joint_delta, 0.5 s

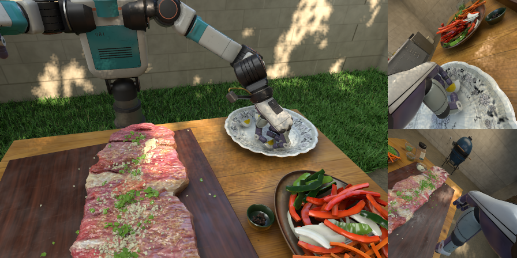R joints 105 39 -63 99 69 -100 52, 587 -146 1112, 0 0 -100, 100 0 0, 93, tips 15 -10 122, 21 103 119, 4 105 123, -13 105 119, -28 101 98. L joints 24 58 -12 112 32 -87 55, 526 419 804, 0 0 -100, -84 -55 0, 5, tips 17 -28 103, 18 -64 104, 7 -34 82, -8 -30 74, -17 -31 65. Torso joints 292. Camera 1031 99 1250, -81 16 -57, 20 98 0

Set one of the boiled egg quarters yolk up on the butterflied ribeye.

L509503502505508488498495t501497499i501504499m500502495r500502494l501500495
